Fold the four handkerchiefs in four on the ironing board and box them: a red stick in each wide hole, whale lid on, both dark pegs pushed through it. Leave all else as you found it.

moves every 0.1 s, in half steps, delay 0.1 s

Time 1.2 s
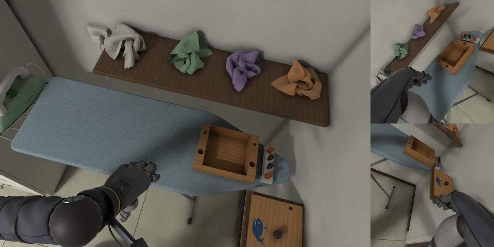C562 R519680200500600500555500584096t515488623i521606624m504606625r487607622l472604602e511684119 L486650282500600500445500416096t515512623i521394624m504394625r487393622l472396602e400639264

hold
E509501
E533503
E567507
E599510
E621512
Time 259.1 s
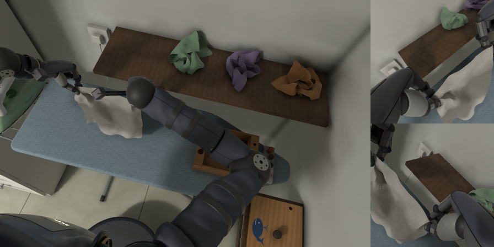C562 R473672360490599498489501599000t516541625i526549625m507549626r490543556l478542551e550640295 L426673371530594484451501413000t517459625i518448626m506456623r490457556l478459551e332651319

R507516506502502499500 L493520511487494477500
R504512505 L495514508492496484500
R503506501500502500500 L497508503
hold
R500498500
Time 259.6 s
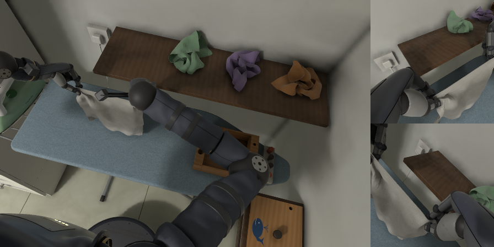C562 R474675361490599499490500600000t516541625i526549625m507549626r490543556l478542551e550641294 L425676372542588478453500412000t517459625i518448626m506456623r490457556l478459551e330654315

hold
hold
hold
hold
hold
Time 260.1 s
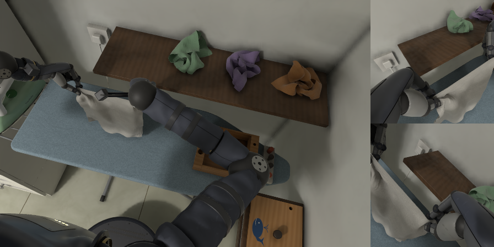C562 R474674361490599499490500600000t516541625i526549625m507549626r490543556l478542551e550641295 L425676372541588478453500412000t517459625i518448626m506456623r490457556l478459551e330654315

hold
hold
hold
hold
hold
hold
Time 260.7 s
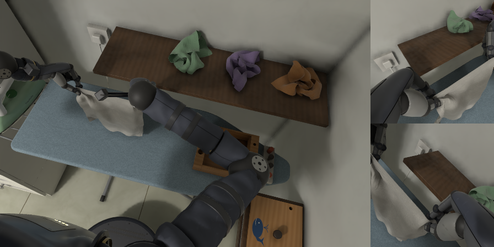C562 R474674361490599499490500600000t516541625i526549625m507549626r490543556l478542551e550641295 L425676372541588478453500412000t517459625i518448626m506456623r490457556l478459551e330654315

hold
hold
hold
hold
hold
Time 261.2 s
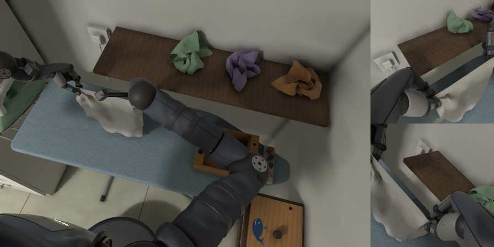C562 R474674361490599499490500600000t516541625i526549625m507549626r490543556l478542551e550641295 L425676372541588478453500412000t517459625i518448626m506456623r490457556l478459551e330654315

hold
R499508492498500501500 L500508494498500501500
R496516482496500500500 L500518487499500503500
R495520474496500500500 L497528482500502504500
R492524467494500500500 L497532475498502507500
R491526459493500498500 L496534467496502508500
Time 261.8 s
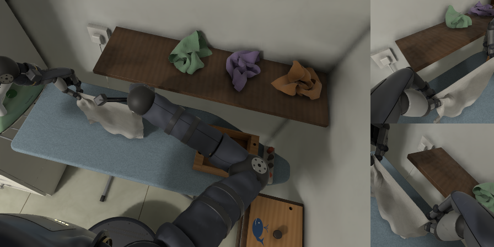C562 R473679356490599495490504599000t516541625i526549625m507549626r490543556l478542551e550643293 L425681368538589477453498412000t517459625i518448626m506456623r490457556l478459551e329655314

R490522455493498498500 L494532462496502508500
R489518453491498499500 L491528459496504506500
R489516453491500499500 L490524457493504505500
R486516452491500499500 L491520454493504503500
R488516451491498499500 L491518452493504503500
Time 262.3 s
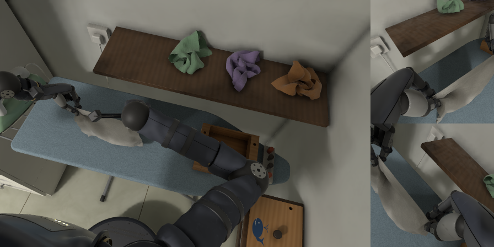C562 R470684343491599488490511599000t516541625i526549625m507549626r490543556l478542551e550646291 L422689357533590471450491414000t517459625i518448626m506456623r490457556l478459551e325655309

R489518453491498499500 L489518453493504503500
R491520452491500499500 L490518455493504505500e482488485
R489522453491500499500 L491520454493504505500
R490524457491498499500 L492522456493504503500
R491526459491498499500 L492526456493504503500
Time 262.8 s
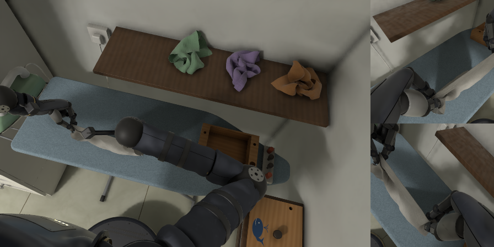C562 R467690330492598480489519598000t516542625i526549625m507549626r490543556l478542551e550650289 L419694344529589464448483416000t517459625i518447626m506456623r490457556l478459551e320653304

R490528457491500499500 L491526459493504503500
R488528457494500500500e499512492 L491528459493504505500
R489530459494498500500 L491528459493504505500
R492532460491498499500 L492530460493502503500
R492532460491500499500 L492532460493502503500
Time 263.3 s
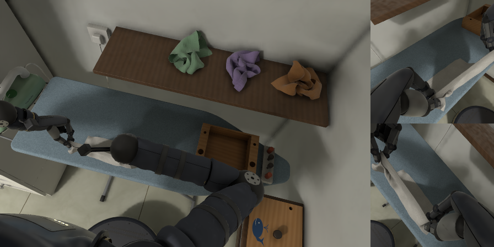C562 R465698318493596473488526596000t516542625i526549625m507549626r490543556l478542551e549654286 L417702332525587458446476419000t517458625i518447626m506456623r490457556l478459551e318652300

R490532461491500499500 L492532460495504504500
R490534463491500499500 L492532462495504504500
R492532467494498500500 L494528468493504503500
R494526472496498500500 L497524474494504502500
R497520480496500500500 L497520480496502501500
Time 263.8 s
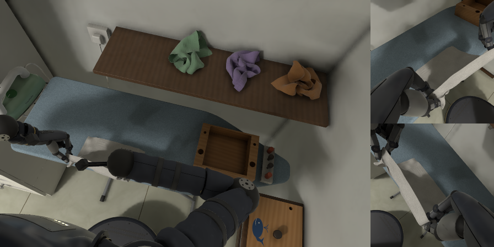C562 R462706309493594466488533594000t516542625i526549625m507549626r490543556l478542551e548660283 L415710323521585452444470423000t517458625i518447626m506456623r490457556l478459551e317653296

R497514486 L496514484
R498508494 L497506493499500503500
R499502498
hold
hold
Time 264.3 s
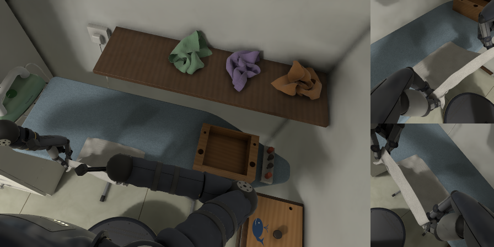C562 R462708307493594465488534593000t516542625i526549625m507549626r490543556l478542551e548661282 L414712321519585451444469423000t517458625i518447626m506456623r490457556l478459551e316653296

hold
R498504490497500499500 L498502490
R497506482496500500500 L497506482499502503500
R497508480 L496508478500502506500
R499508479497498499500 L496506478500502506500
R499508479496498500500 L495506476500502504500
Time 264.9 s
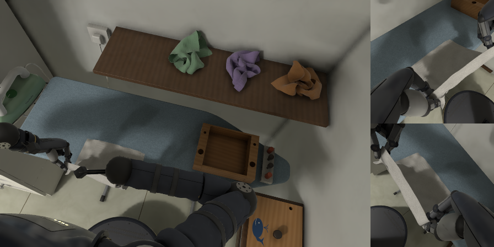C562 R461710303493593463488536593000t516542625i526549625m507549626r490543556l478542551e547662281 L414713317517586451444467424000t517458625i518447626m506456623r490457556l478459551e316654295

R497506482496500500500 L496506478500502504500
R498504488 L497504486
hold
hold
hold
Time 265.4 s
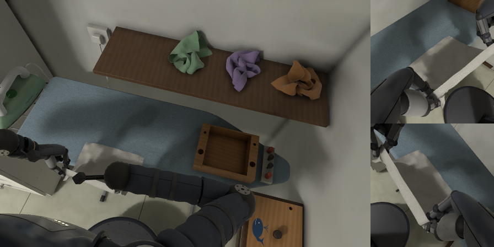C562 R461711300494592461488538592000t516542625i526549625m507549626r490543556l478542551e547663281 L413714313514586451444466424000t517458625i518447626m506456623r490457556l478459551e316653294

R502496512498500501500 L504496511497502503500
R505492526496498500500e503482518 L507492523495502504500
R509492541491498499500 L509492535493502505500
R511494552489500500500 L510494543491504505500
R511500553489500500500 L510498545489506506500
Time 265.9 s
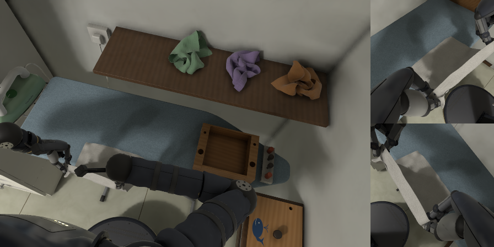C562 R462709306495590457487542590000t516542625i526549625m507549626r490543556l478542551e547660285 L414713319511584447444461427000t517458625i518447626m506456623r490457556l478459551e320657299

R511506552487498499500 L512506543489506506500
R510512550487498499500 L511512541489504506500
R509516546489498500500 L510516539489504506500
R509516535491500499500 L507516531491504505500
R507514523494500500500 L505512519
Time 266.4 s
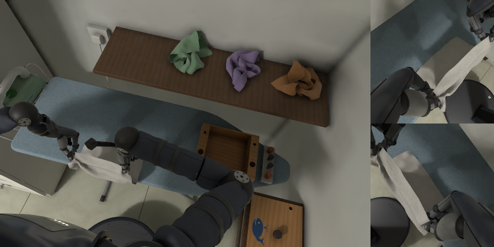C562 R465712319496585447486552584000t516542624i526549625m507549626r490543556l478542551e544658289 L417715330503579438443451434000t517458625i518447626m506456623r490457556l478459551e330662308

R504508511 L503506507498502501500
hold
hold
R499500498
R500500500499500498500
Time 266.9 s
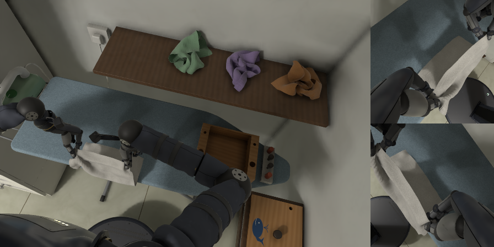C562 R466713321496584445486554583000t516542624i526549625m507549626r490543556l478542551e543658290 L417716331502578437443449436000t517458625i518447626m506456623r490457556l478459551e331662308

hold
hold
R501506508498500501500 L501504508498500501500
R504512518496500500500 L504508518496502501500
R508518527493500498500 L507514525495502504500
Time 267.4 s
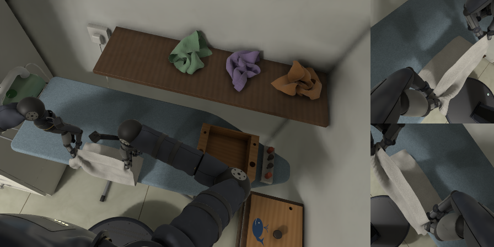C562 R466714322496583444486555582000t516542624i526549625m507549626r490543556l478542551e542658291 L417717333502577436443448436000t517458625i518447626m506456623r490457556l478459551e332663310

R509524535491498499500 L509520531493502505500
R508528533489498500500 L507524531491504503500
R507532530491500499500 L508526527491504503500
R507534525491500499500 L507528523493504505500
R506536521489498500500 L505530519493504505500
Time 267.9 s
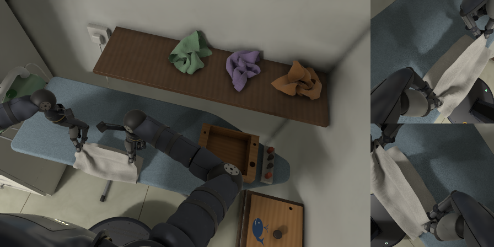C562 R468721331498578437486562577000t516542624i526549625m507549627r490543556l478542551e537660294 L419723340497572431443442442000t517458625i518447626m506456623r490457556l478459551e341666315

R505538519491498499500 L504532518493504505500
R502540516491500499500 L504534516493504505500
R502532510493500498500e481504511 L502528512495502504500
R502522506 L502518506496500501500
R499508503500500500500 L501508502498500501500
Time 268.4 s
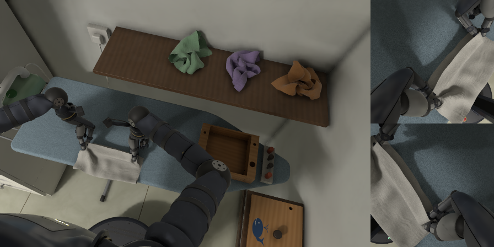C562 R469731335499572430486569571000t516542624i526549625m507549627r490543556l478542551e531662297 L420731344492567426444436448000t517458625i518447626m506456623r490457556l478459551e348669318

R499502498
hold
hold
hold
Rt501521491i495490496m498489493r500500501l500500501 Lt500479491i502516494m500504497l500500501
R500500500t500508496i498499499m499499496r500499504 L499500498t499492496i503508497m500494500r500501502l500500503
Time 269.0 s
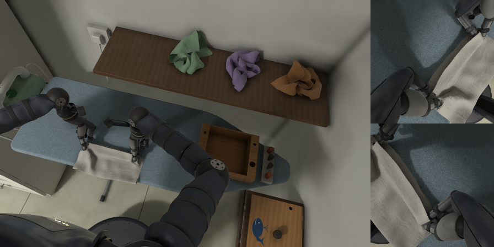C562 R469731335499572430486569571000t516542624i526549625m507549627r490543556l478542551e531662297 L420731344492567426444436448000t518458625i518447626m506456623r490457556l478459551e349669318

Rt499493499i498509500m500510498r500498508l501499504 Lt497507499i502496499m501485502r500502507l501502507
Rt499488500i499513500m500514499r500498505l501498505 Lt495512500i501489500m500483502r500502509l500501505
Rt499485501i500515500m500514500 Lt496514500i501485500m500481503l500501503
Rt499491501i499509500m500508501r500500502 Lt498509500i501491499m499490501r500500504l500500502
Ri499502500m500503501r500500502l500500502 Lt499503500i500498499m499496501
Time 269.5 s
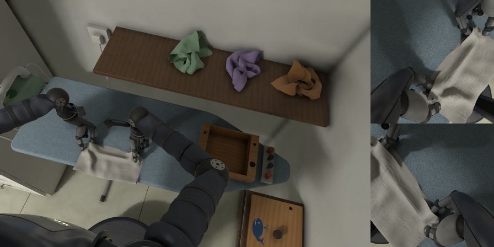C562 R469731335499572430486569571017t515531624i524564626m506562624r490540562l479540556e531662297 L420731344492567426444436448017t515469624i524435626m507439624r490460565l478460557e349669318

Rm500503501r500500502 Li500502499m500497501
Rt500501500i500498500m500503501r500500502l500500502 Lt500499500i500502500l501500501
Rr500500502 Lm500497501
hold
Rl500499501 Lm500496502l500501501
Rm500504502
Lm500495502
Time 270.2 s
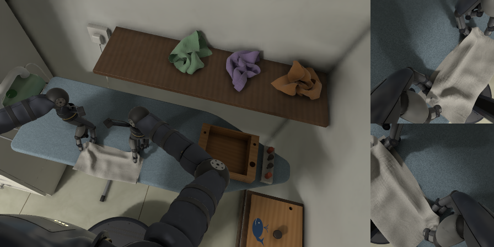C562 R469731335499572431486569572018t515530624i524563626m506563625r490540566l478539559e531662297 L420731344492567426444436448018t515470624i524436625m506437625r490460566l479461560e349669318

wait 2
R503500509 L501500508
R507496519498500501500m501504501 L500498517
R510492528 L499496526
R514488531 L499492530
R515480529507500506500m500498499 L497488533m500498500
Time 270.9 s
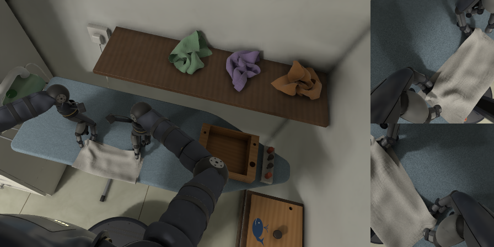C562 R471730340498571430486569571020t515530624i524563626m507567626r490540566l478539559e530661299 L420730349492567426444436448020t515470624i524436625m506433627r490460566l479461560e351668320

R519474523513500512500 L496484529502500499500m500501499
R526470514519502516500m499497499 L494476519512496498500m500503499
R529468504523504521500 L494468513522492496500e460482491
R532468494521504522500 L492466507525492493500
R532470488520504520500 L493466503525492493500
